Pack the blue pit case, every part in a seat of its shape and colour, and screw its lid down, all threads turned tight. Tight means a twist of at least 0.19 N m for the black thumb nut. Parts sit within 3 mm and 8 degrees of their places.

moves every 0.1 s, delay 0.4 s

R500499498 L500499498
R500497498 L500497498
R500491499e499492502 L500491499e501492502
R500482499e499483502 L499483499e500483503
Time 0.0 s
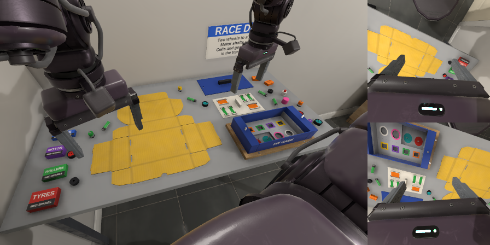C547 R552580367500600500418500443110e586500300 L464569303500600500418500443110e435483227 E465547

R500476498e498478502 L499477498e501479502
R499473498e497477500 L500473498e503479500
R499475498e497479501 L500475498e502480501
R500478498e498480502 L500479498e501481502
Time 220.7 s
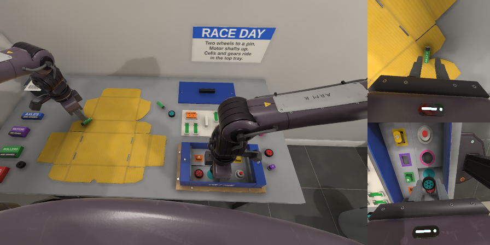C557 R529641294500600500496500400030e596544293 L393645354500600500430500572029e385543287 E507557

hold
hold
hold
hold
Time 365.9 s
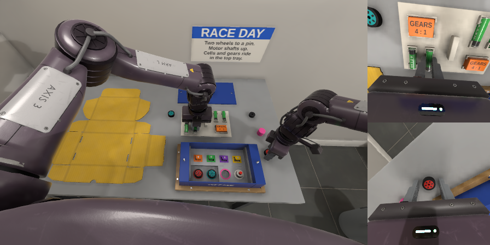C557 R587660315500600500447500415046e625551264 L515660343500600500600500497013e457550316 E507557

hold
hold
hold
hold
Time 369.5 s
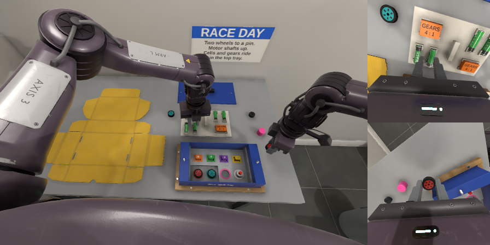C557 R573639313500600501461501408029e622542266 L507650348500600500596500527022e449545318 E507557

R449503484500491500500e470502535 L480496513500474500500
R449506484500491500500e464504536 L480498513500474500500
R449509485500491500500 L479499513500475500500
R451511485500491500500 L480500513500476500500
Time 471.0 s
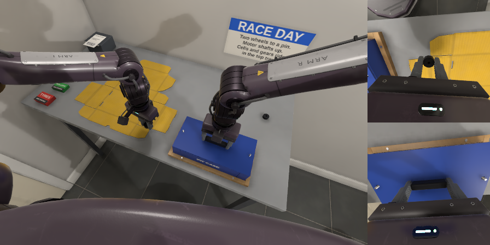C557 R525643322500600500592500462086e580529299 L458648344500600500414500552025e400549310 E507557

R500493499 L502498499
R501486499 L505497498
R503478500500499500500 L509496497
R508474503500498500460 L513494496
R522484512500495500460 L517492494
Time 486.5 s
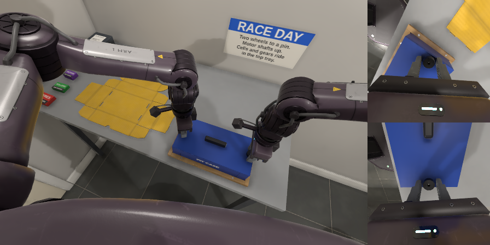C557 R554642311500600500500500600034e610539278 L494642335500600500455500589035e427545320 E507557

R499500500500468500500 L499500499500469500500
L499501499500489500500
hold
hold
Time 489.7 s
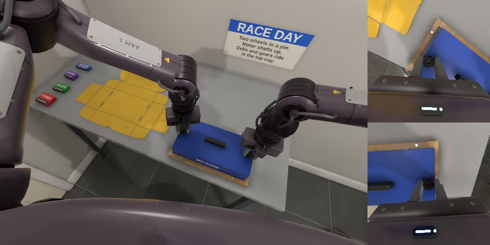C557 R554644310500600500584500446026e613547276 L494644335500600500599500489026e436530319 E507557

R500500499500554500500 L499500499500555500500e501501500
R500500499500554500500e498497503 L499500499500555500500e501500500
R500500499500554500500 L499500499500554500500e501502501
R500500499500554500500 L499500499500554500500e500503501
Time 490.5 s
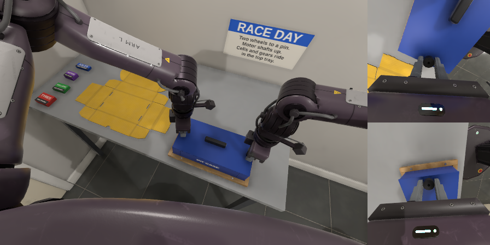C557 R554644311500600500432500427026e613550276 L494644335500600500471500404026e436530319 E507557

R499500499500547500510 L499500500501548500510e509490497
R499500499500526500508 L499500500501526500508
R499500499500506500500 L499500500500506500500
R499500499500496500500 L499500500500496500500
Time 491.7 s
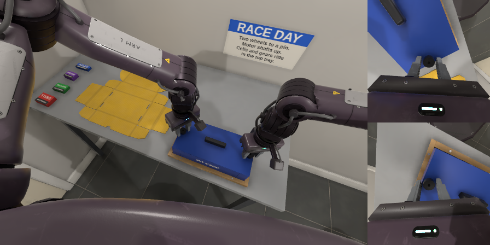C557 R558643307500600500404500471034e617548272 L498643331500600500428500431034e439531316 E507557

R499498499501446500500 L499499499500446500500e495514502
R499499499500445500500 L499499499500446500500
R499500499500445500500 L499500499500445500500
R499500499500446500500e497493503 L499500499500445500500
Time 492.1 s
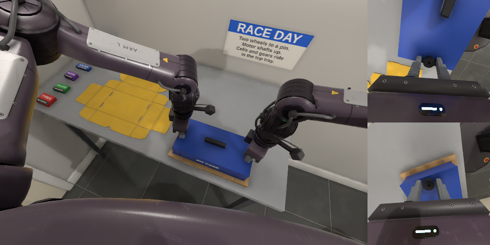C557 R558644307500600500467500406034e616546273 L498644331499600500512500401034e435539317 E507557

R499499500501446500500 L500499499501446500500e498511500
R500499500501446500500e496493503 L499499499501446500500e499505500
R500499498500446499500 L499499498500446500500e500503500
R499499499500446500500 L500500499500446500500e500500501
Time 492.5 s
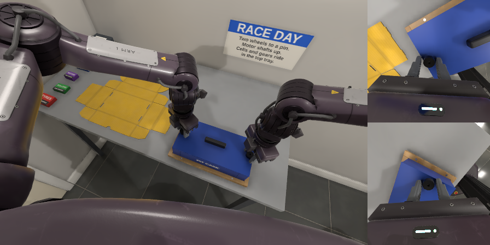C557 R558644307499600500547500412034e615543274 L498644332500600499582500442034e433545317 E507557

R499500499500446500500 L499500499500446500500e502499500
R499499500501446500500e501502500 L500499499500446500500
R500499498500445500500 L499500498500446500500e501501500
R500498499500445500500 L499499500501445500500e501500500
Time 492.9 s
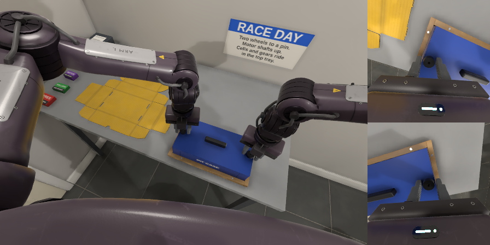C557 R554644310500600500594500465034e610539278 L494644335500600500599500511034e428546321 E507557

R499500499500446500500e500502502 L499500499500446500500e501500499
R498499500500446500500 L499499499500446499500
R499500499500446500500 L499499499500446500500e501501500
R499499499500446500500 L499500499500446500500e503498500
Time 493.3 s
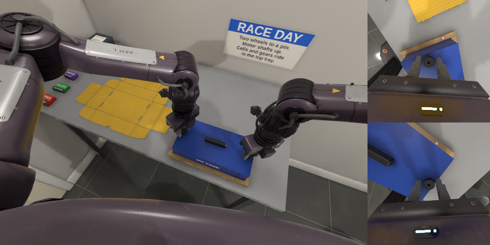C557 R554644310500600500589500546034e610539278 L494644335500600500559500580034e428546320 E507557

R500499499500446500500e500503501 L500499499500446500500e502500501
R500499499501446500500 L500499499500445500500e500501501
R499500499501446500500 L499500499500445500500
R499500499500445500500 L499500499500446500500e499511500
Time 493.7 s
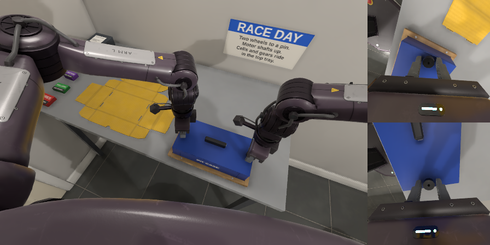C557 R554644310500600499527501596034e610538278 L494644335500600500481500598034e428546320 E507557

R499499499500452499500 L498500499500453500500
R499499500500473499500 L499499499500473500500
R499499500500492500500
hold
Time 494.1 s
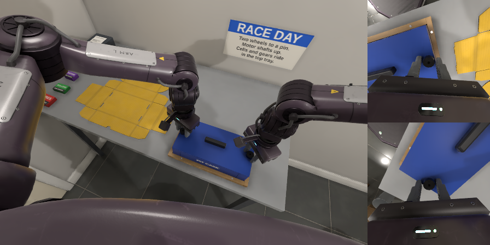C557 R558644307500600500447500585034e614538275 L498644331500600500415500552034e431549317 E507557

hold
R499499499500501500481 L499499499500501500481
R499499499500503500500 L499499499500502500500
R499499499500505500500 L499499499500504499500
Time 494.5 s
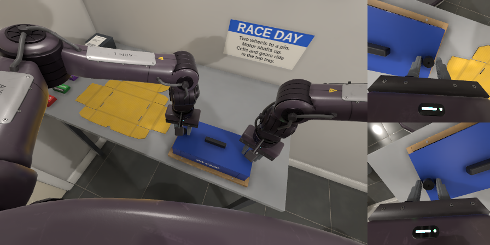C557 R558644307500600500422500562034e613537275 L499644331500600500402500521034e431550317 E507557

R499499499500509500500 L499499499500509499500
R499499499500526500500 L499500500500527500500
R500499499500545500500 L499500500500545500500e505487501
R500499499500553500500 L499500499500553500500
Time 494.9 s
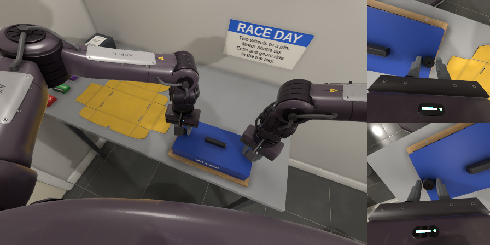C557 R558643307500600500424500565034e613537275 L498643331500600500403500524028e431550317 E507557

R500499499500554500500 L499500499501554500500
R500499499500554500500 L499500499500554500500
R500499499500554499500 L499500499500554500500e508485499
R500499499500555500500e499506500 L499500499500555500500
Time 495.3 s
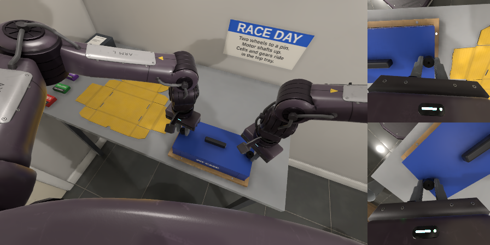C557 R558644307500600500463500593025e614539275 L499644331500600500425500566025e432546317 E507557

R499499499500555500500 L499500499501555500500
R499499499500554500500 L499500499501554500500
R499499499500554500500 L499500499500554500500
R499499499500554500500e500505500 L499500499500554500500e510484498
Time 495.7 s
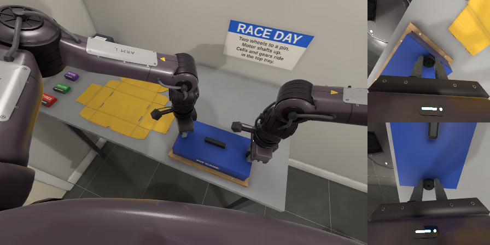C557 R558644307500600500552500585025e616544274 L499644331500600499508501600025e435540317 E507557

R499499499500554500500 L499500499500554500500
R499500499500555500500 L499500499501555500500
R499500499500555500500 L499500499501555500500e506494499
R499500499500554500500 L499500499500554500500e503498500
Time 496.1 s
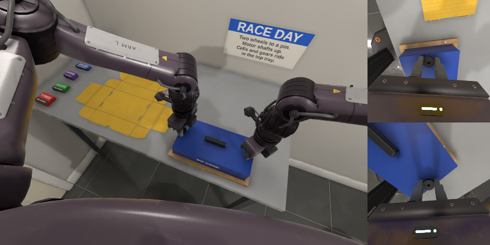C557 R554643310500600500596500530025e612545277 L494643335500600499572500569025e434533319 E507557

R499500499500554500500 L499500499500554500500e502500500
R499500499500554500500 L499500499500554500500e501503501
R499500499500554500500 L499500499500554500500e501500500
R499500499500555500500e500501501 L499500499500554500500e501503501
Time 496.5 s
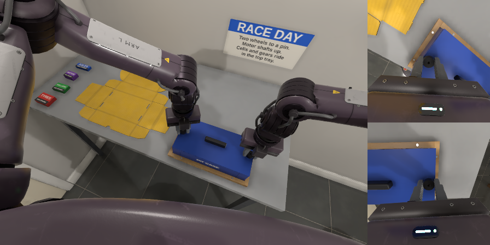C557 R554644310500600500581500441025e613548276 L494644335500600500599500483025e436530319 E507557

R499500499500555500500e498495502 L499500499500555500500e501503501
R499500499500554500500 L499500499500555500500e501500500
R499500499500554500500 L499500499500554500500e501501500
R499500499500554500500 L499500499500554500500e501500500
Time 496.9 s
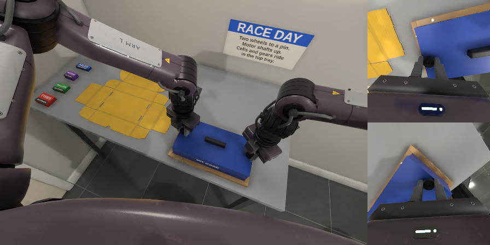C557 R554644310500600500522500402025e613550276 L494644335500600500563500422025e436530319 E507557

R499500499500554500500e499498502 L499500499500554500500e500502501
R499500499500555500500e498494503 L499500499500554500500e501503501
R499500499500555500500 L499500499500555500500e507492498
R499500499500554500500 L499500499500555500500
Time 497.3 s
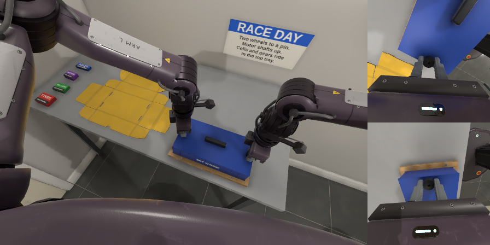C557 R554644310500600500443500418025e613551276 L494644335500600500486500401025e436529319 E507557

R499500499500550500510 L499500499500550500510
R499500499500531500509 L499500499500530500509
R499500499500509500500
R499499499500497500500 L499500499500498500500
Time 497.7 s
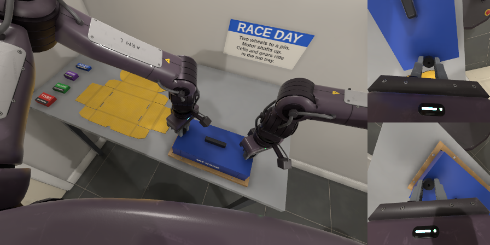C557 R554644310500600500400500497025e613550276 L495644335500600500412500453025e439526318 E507557

R499499500500490500500 L499500499500490500500
R499499500500473500500e499494502 L499499500500472500500
R499499499500455500500 L499499500500455500500
R499499499500447500500 L499500499500447500500
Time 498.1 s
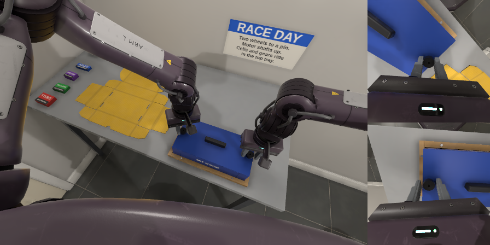C557 R554644310500600500403500523034e613552276 L494644335500600500403500477025e440525317 E507557

R499499499500446500500e498494502 L499499499501446500500e492514504
R499499499500446500500 L499499499500446500500
R499499499501446500500 L499500499500446500500
R499500499501446500500e498495502 L499500499500446500500
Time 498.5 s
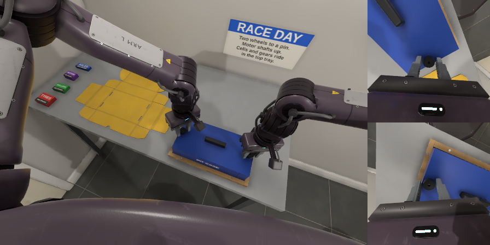C557 R554644310500600500403500474034e613550276 L494644335500600500425500434034e436530319 E507557

R500499499500446500500 L499499499500446500500
R500499499500445499500 L499499499500445500500e495513502
R499499499500446500500 L499500499501446500500
R499499499500446500500e496492504 L499500499500446500500
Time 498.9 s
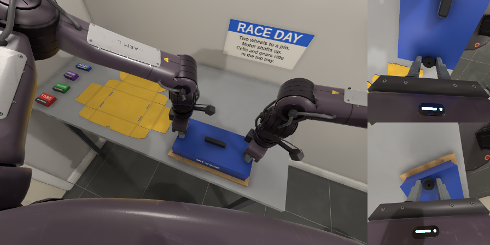C557 R554644310500600500453500412034e613547276 L494644335500600500498500400034e433536320 E507557

R499500499500446500500 L499499499500446500500
R499499499500446500500 L499499499500446500500
R499499499500446500500 L499500499500446500500
R499499499501445500500e497492502 L499500499500446500500e501502501
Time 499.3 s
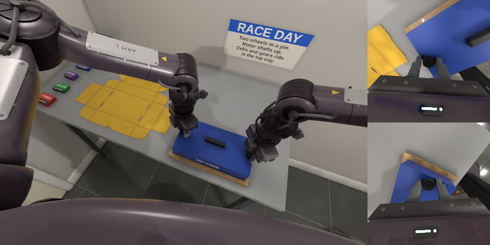C557 R554644310500600500534500406034e612544277 L494644335500600500572500431034e430542320 E507557

R500499499501445500500 L499499499500446500500
R500499499500446500500 L500499499500446500500e502499500
R499500499500446500500 L499500499500445500500e503501500
R499499500500446500500e499501502 L499499499500445500500e502499500
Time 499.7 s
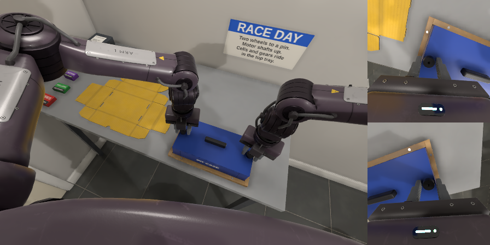C557 R554644310500600500592500461034e611541278 L494644335500600500600500507034e428547321 E507557

R499499500500446500500 L499499499500446500500e503500500
R499500499500446500500 L499499499500446500500e502504500
R499499499500446500500e500502502 L499500499500446500500e501501500
R499498499500446500500 L499499499500446500500e501499501
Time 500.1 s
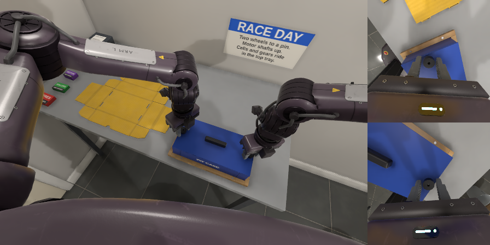C557 R554643310500600500586500551034e610539278 L494643335500600500554500584034e428546321 E507557

R500500498500446500500 L500500499500446500500e502499500
R499500499501445500500e498502501 L499500499500446500500
R499499499500445500500e501505500 L499499499500446500500e501501500
R499498500500446500500 L500498499500445500500e500500501
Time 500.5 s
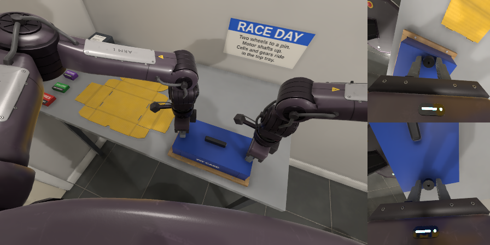C557 R554643310500600499521501598034e610538279 L494643335500600500475500597034e428546321 E507557

R500500499500450500500 L499500498500449500500
R500500499500469500500 L499500499500469500500
R499500499500489500500 L499500500500489500500
hold
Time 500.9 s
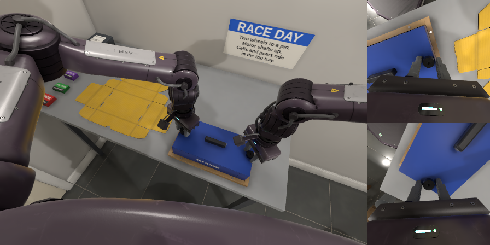C557 R554644310500600500451500587034e610539279 L494644335500600500417500556034e428547321 E507557

hold
R500499499500501500481 L499499498500502499481
R500499499500502499500 L499499498500503499500
R499499499500505499500 L499499499500504500500
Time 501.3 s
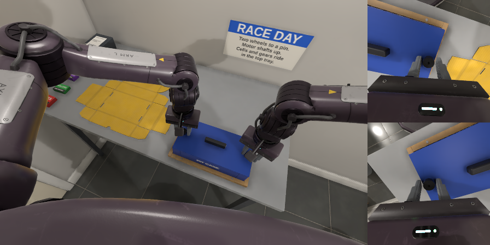C557 R558645307500600500422500562034e614539275 L498645331500600500402500520034e431549317 E507557

R499499499500510500500 L499500500500509500500
R499499499501527500500 L499500500500527500500
R499499499501545500500 L499499499500545500500
R499499499500552500500 L499499499501553500500e507485500
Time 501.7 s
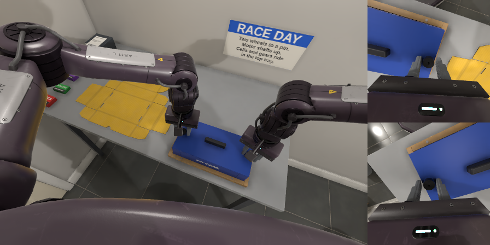C557 R558644307500600500423500564034e613539276 L498644331500600500403500523034e431549317 E507557

R499499499500554500500e501506500 L499499499501554500500
R499499499500554500500 L499499499500554500500
R499499499500554500500 L499499499500554500500
R499499499500555500500 L499499499500554500500
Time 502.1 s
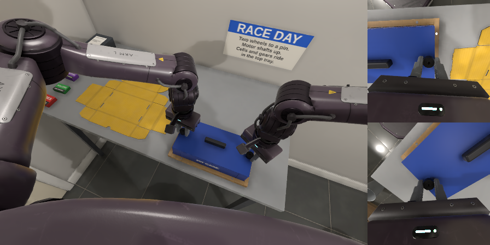C557 R558644307500600500472500596024e615542275 L498645331500600500432500574026e432545317 E507557

R499499499500555500500e501505499 L499499499500554500500e509486499
R499499500500554500500 L499499499501555500500
R499499500500554500500 L499499499501555500500
R499499499501554500500e501505499 L499499499500554500500e511486498
